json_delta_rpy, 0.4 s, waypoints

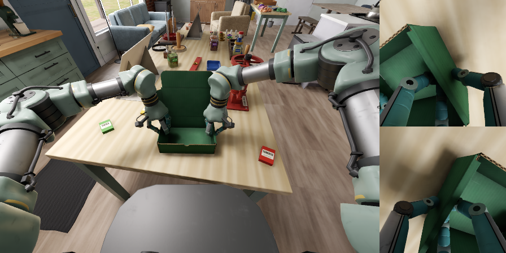R 504 -99 825, -10 5 -99, 8 100 4, 6, tips 0 -15 146, 7 6 143, -6 7 144. L 511 109 831, -11 -22 -97, -1 98 -22, 12, tips 0 24 144, 6 -6 144, -6 -7 143. Base. Head 0 47. Camera 106 0 1297, 68 0 -73, 0 -100 0

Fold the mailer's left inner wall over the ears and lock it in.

{"right": {"position": {"x": 0.1, "y": -0.6, "z": -0.9}, "rotation": {"roll": 0.5, "pitch": 0.0, "yaw": -0.1}, "grip": 0.13, "thumb": {"thumb_x": 0.0, "thumb_y": -6.1, "thumb_z": 0.1}, "index": {"index_x": 7.5, "index_y": 3.5, "index_z": 1.0}, "middle": {"middle_x": -7.9, "middle_y": 3.5, "middle_z": 0.9}}, "left": {"position": {"x": 0.1, "y": 0.7, "z": -1.4}, "rotation": {"roll": 0.1, "pitch": 0.0, "yaw": 0.1}, "grip": 0.01, "thumb": {"thumb_x": 0.0, "thumb_y": -7.5, "thumb_z": -2.5}, "index": {"index_x": -9.5, "index_y": 9.0, "index_z": -6.0}, "middle": {"middle_x": 8.0, "middle_y": 7.5, "middle_z": -6.0}}, "base": {"forward": 0.2, "left": 0.6, "turn_left": 0.0}, "head": {"pan": 0.3, "tilt": 0.0}}
